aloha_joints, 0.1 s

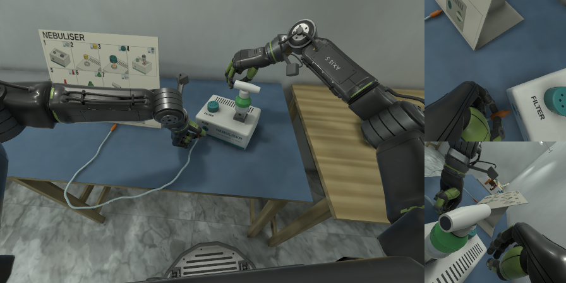R joints 76 37 -60 70 -71 65 123, 604 -126 149, 21 25 -94, 16 94 29, 4, tips 15 37 124, 24 57 125, 6 56 126, -10 40 66, -21 39 60. L joints 95 26 -105 107 73 -66 160, 476 0 36, 8 -68 -73, -41 -69 60, 1, tips 19 -33 107, 19 -53 110, 7 -45 63, -10 -44 56, -22 -42 50. Torso joints 328. Base. Camera 98 -8 490, 62 -5 -78, -8 -100 0
[1.664, 0.456, -1.841, 1.860, 1.276, -1.154, 2.790, 0.01, 0.019, -0.033, 0.107, 0.019, -0.053, 0.110, 0.007, -0.045, 0.063, -0.010, -0.044, 0.056, -0.022, -0.042, 0.050, 1.333, 0.639, -1.055, 1.227, -1.232, 1.138, 2.143, 0.04, 0.015, 0.037, 0.124, 0.024, 0.057, 0.125, 0.006, 0.056, 0.126, -0.010, 0.040, 0.066, -0.021, 0.039, 0.060, 0.328, 0.000, 0.000, 0.000]

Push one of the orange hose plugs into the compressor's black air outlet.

[1.662, 0.446, -1.837, 1.840, 1.283, -1.154, 2.779, 0.00, 0.019, -0.042, 0.100, 0.022, -0.038, 0.098, 0.006, -0.045, 0.063, -0.010, -0.044, 0.056, -0.021, -0.042, 0.050, 1.331, 0.541, -1.027, 1.096, -1.172, 1.251, 1.843, 0.04, 0.015, 0.038, 0.124, 0.024, 0.057, 0.125, 0.006, 0.056, 0.125, -0.010, 0.040, 0.066, -0.021, 0.039, 0.060, 0.328, 0.000, 0.000, 0.000]
